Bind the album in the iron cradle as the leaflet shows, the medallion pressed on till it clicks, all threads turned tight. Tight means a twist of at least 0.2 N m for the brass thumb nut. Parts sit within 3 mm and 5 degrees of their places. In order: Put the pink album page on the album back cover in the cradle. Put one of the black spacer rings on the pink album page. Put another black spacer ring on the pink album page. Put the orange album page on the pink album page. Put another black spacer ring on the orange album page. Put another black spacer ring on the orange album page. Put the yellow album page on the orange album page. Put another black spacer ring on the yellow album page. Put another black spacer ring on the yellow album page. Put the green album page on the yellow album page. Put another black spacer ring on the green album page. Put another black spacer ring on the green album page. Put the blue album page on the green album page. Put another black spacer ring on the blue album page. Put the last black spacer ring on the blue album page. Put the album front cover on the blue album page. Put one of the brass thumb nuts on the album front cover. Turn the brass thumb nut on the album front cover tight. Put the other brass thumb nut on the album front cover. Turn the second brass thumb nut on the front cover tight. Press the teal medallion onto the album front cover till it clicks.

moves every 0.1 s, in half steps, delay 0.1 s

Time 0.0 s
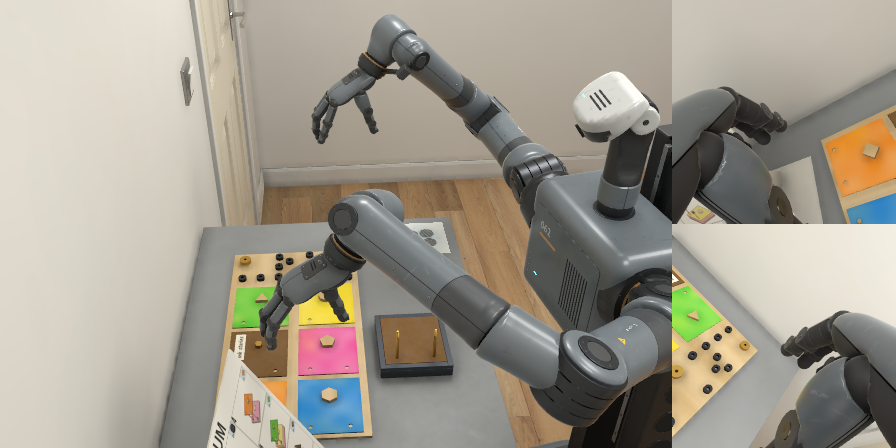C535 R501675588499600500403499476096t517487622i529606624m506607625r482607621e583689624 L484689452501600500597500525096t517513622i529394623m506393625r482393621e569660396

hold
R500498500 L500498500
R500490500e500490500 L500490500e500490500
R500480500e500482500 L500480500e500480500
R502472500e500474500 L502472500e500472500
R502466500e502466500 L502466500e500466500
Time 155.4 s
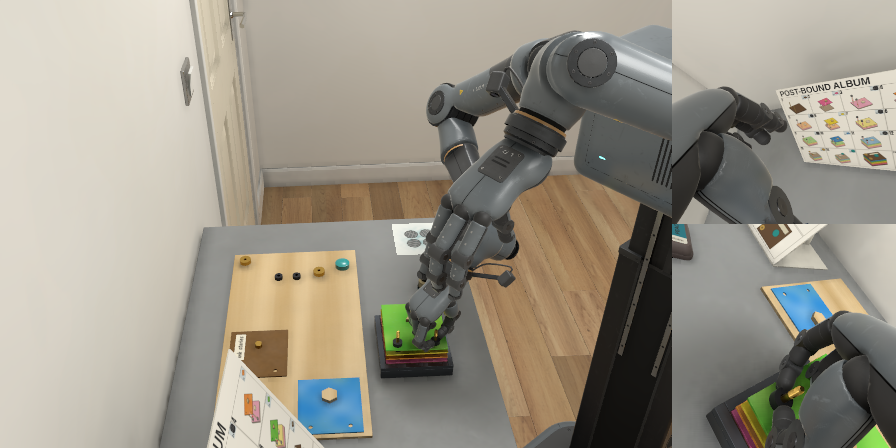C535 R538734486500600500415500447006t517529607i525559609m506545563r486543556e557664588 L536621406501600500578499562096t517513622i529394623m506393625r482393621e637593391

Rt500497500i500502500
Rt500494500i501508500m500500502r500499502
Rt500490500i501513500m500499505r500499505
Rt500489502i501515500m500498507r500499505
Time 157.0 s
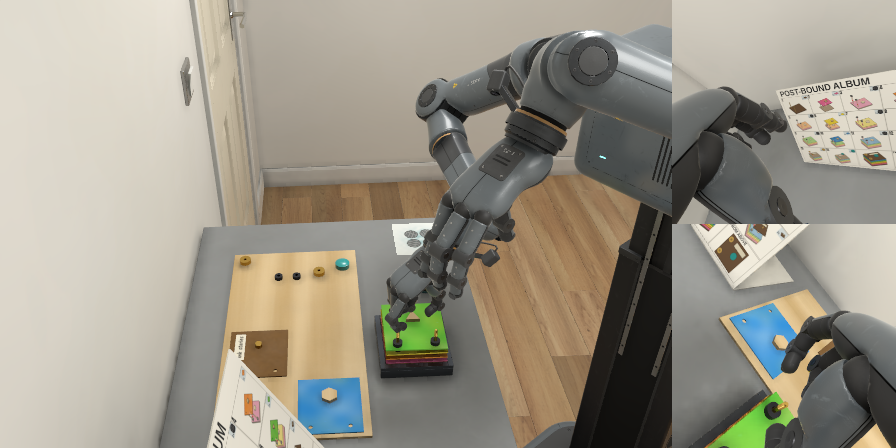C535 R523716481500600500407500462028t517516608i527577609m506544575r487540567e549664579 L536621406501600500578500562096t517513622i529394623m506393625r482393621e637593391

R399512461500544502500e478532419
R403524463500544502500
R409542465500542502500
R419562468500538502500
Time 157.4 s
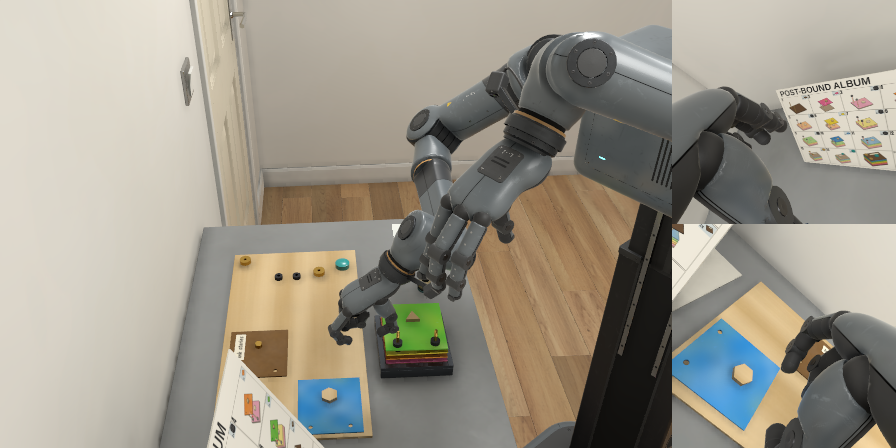C535 R503719473500600500400500490028t517516608i527577609m506544575r487540567e545669566 L536621406501600500578500562096t517513622i529394623m506393625r482393621e637593391

R441578478500532502500
R464586487500524502500e508518442
R484572494500512502500e507512464
R496550500500504502500
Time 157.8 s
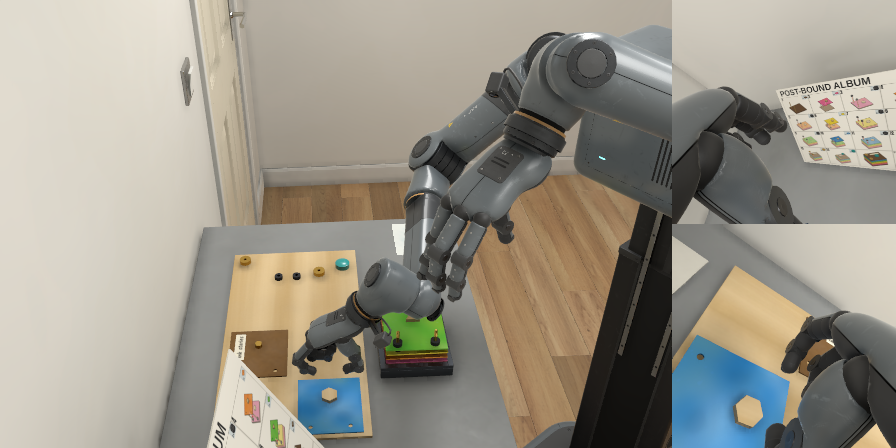C535 R489736468501600500401501516028t517516608i527577609m506544575r487540567e546674548 L535621406501600500578499562096t517513622i529394623m506393625r482393621e637593391

R502528502
hold
hold
hold
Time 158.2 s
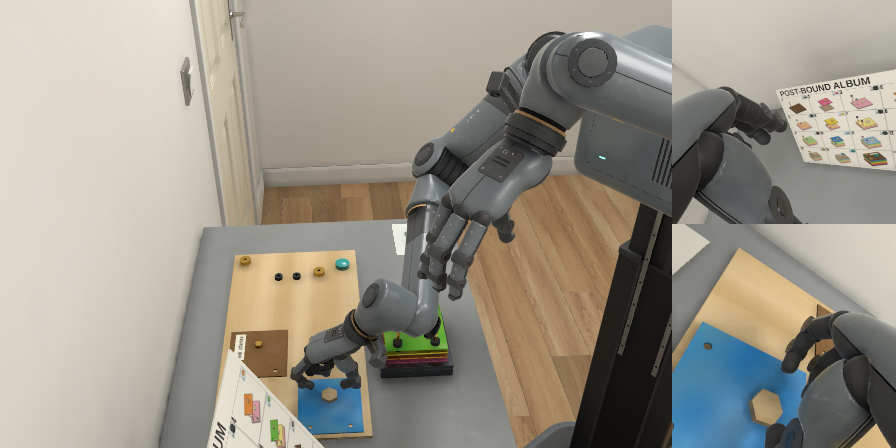C535 R489741468500600500401500517028t517516608i527577609m506544575r487540567e547675547 L536621406501600500578500562096t517513622i529394623m506393625r482393621e637593391

R500516500500502500500t501506499i500495500
R500532498
R500530498i500495500
R500520500i500495500
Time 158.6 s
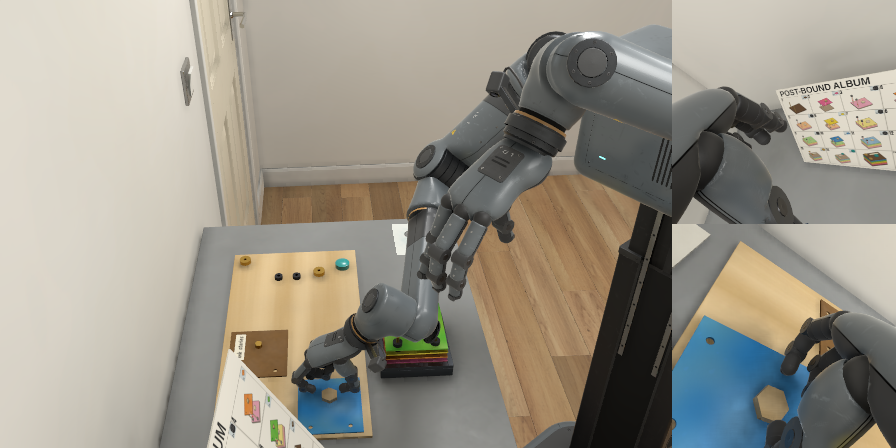C535 R489746468500600500402500518021t517521607i526573609m506544575r487540567e548676545 L536621406501600500578500562096t517513622i529394623m506393625r482393621e637593391

Rt500501500i500495500
R502504500t500500501i500495500
Rt500496500i500495500
Ri500495500
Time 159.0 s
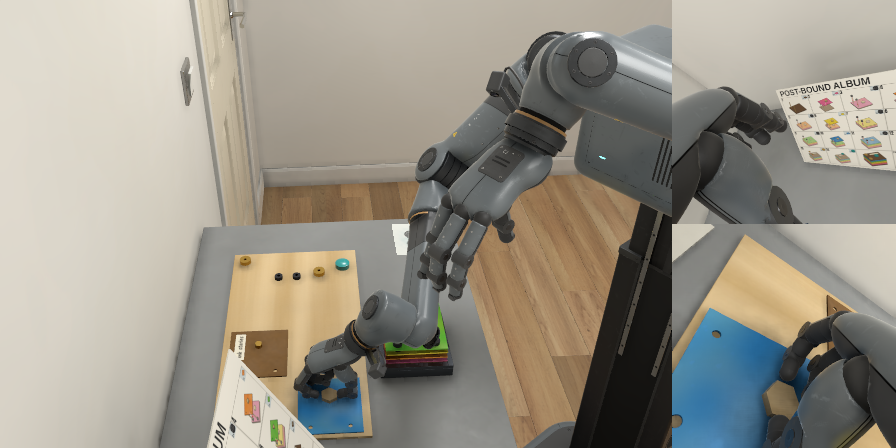C535 R489747468500600500402500518017t518522608i526567609m506544575r487540567e548677545 L536621406501600500578500562096t517513622i529394623m506393625r482393621e637593391

Ri500496500
Ri500496500
Ri500496501
Rt500502500i500499500
